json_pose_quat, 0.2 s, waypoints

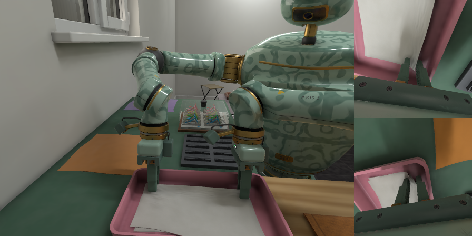R 614 -223 21, 12 6 -99, -86 -50 -14, 16. L 506 -39 19, 14 9 -99, -85 -50 -17, 16. Base. Camera 920 65 346, -76 -55 -35, -58 81 1
{"right": {"position": [0.614, -0.223, 0.021], "rotation": [0.059, -0.864, 0.498, -0.038], "gripper": 0.016}, "left": {"position": [0.506, -0.039, 0.019], "rotation": [0.075, -0.864, 0.496, -0.038], "gripper": 0.016}, "base": [0.000, 0.000, 0.000]}

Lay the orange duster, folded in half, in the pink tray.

{"right": {"position": [0.614, -0.222, 0.027]}, "left": {"position": [0.507, -0.038, 0.024], "rotation": [0.076, -0.864, 0.496, -0.038]}}
